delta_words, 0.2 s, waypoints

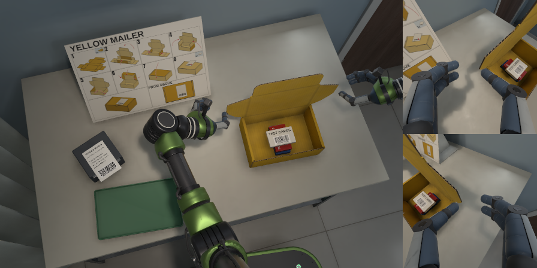R 471 1161 567, -64 64 42, 56 1 83, 40, tips 0 -29 145, 12 28 147, -12 28 146. L 58 1160 485, 41 64 65, 85 0 -53, 40, tips 0 29 146, 12 -28 146, -12 -28 147. Base. Camera 2144, 1 94 33, 100 -1 0

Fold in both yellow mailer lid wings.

R right 0 tipaway 0 open 1t500500500i500500500m500500500 L left 1 down 1 near 1 tipnear 1 ccw 1 close 1t500500500i500500501m500500500 B500500500
